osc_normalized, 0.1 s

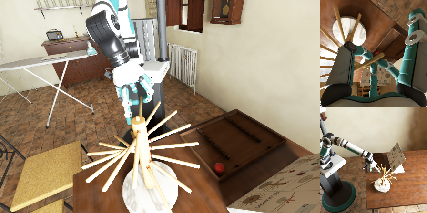R 579 259 309, -6 29 -96, -29 91 29, 21, tips 0 -19 132, 104 -34 136, 11 15 132, -11 15 132, -101 -33 138. Base. Camera 1008 452 589, -80 -24 -55, -24 97 -7

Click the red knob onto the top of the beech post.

[0.000, 0.000, 0.000, 0.000, 0.000, 0.000, 0.72, 0.000, 0.000, 0.000, 0.000, 0.000, 0.000, 0.000, 0.000, 0.000, 0.000, 0.000, 0.000, -0.012, -0.006, -0.011, 0.000, 0.000, 0.000]
